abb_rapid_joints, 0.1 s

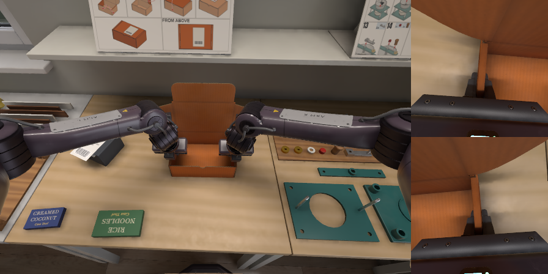R joints 78 29 -102 90 -60 -30 -32, 551 -101 26, 38 -1 -93, -2 -100 1, 9. L joints 73 32 -95 89 -61 -31 -41, 558 118 25, 37 0 -93, -2 -100 -1, 9. Torso joints 742. Base. Head 0 51. Camera 132 0 647, 63 0 -78, 0 -100 0
T_ROB_R: MoveAbsJ [78.4,28.7,-102.3,90.0,-60.5,-29.7,-32.1], vmax, fine, tool0;
T_ROB_R: g_MoveTo 9.3;
T_ROB_L: MoveAbsJ [73.5,32.4,-95.2,88.9,-61.3,-31.0,-41.3], vmax, fine, tool0;
T_ROB_L: g_MoveTo 9.3;
Set_torso [742.0];
Set_base [0.0,0.0,0.0];
Set_head [0.1,51.0];

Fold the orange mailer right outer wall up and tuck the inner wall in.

T_ROB_R: MoveAbsJ [78.0,30.4,-103.2,94.4,-59.2,-33.9,-30.4], vmax, fine, tool0;
T_ROB_R: g_MoveTo 7.4;
T_ROB_L: MoveAbsJ [72.7,34.9,-96.0,93.9,-58.8,-34.6,-40.3], vmax, fine, tool0;
T_ROB_L: g_MoveTo 7.5;
Set_head [0.2,51.1];
